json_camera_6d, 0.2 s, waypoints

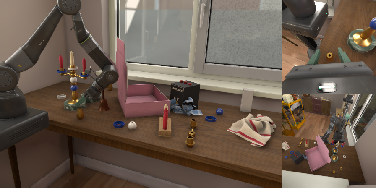R -318 41 1215, -75 62 23, 4 -31 95, 60. Base. Camera 1373, 2 -95 -31
{"arm": {"position": [-0.318, 0.041, 1.215], "rotation": [-0.659, -0.723, -0.205, 0.043, -0.308, 0.951], "gripper": 0.060}, "base": [0.000, 0.000, 0.000]}

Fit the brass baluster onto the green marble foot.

{"arm": {"position": [-0.319, 0.046, 1.217], "rotation": [-0.659, -0.723, -0.205, 0.043, -0.308, 0.950], "gripper": 0.060}, "base": [0.000, 0.000, 0.000]}
